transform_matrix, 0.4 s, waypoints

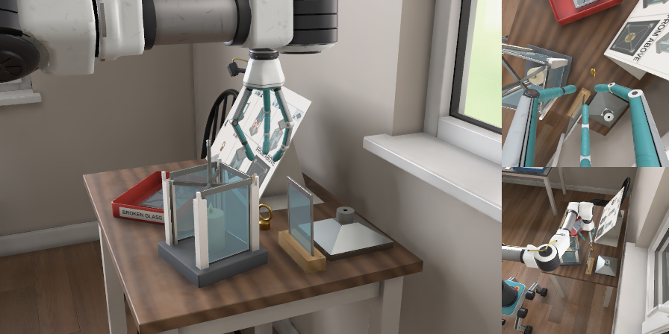R 426 -677 195, 0 0 -100, 5 -100 0, 44, tips 0 -28 200, 25 14 200, -25 14 199. Base. Camera -696 -254 605, 89 -31 -35, -33 -94 -1
matrix: 0.999 0.045 0.004 0.426 0.045 -0.999 -0.003 -0.677 0.004 0.003 -1.000 0.195; gripper: 0.044; thumb: 0.000 -0.028 0.200; index: 0.025 0.014 0.200; middle: -0.025 0.014 0.199
base: 0.000 0.000 0.000

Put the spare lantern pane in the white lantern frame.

matrix: 0.999 0.034 -0.001 0.317 0.034 -0.999 0.002 -0.707 -0.001 -0.002 -1.000 0.195
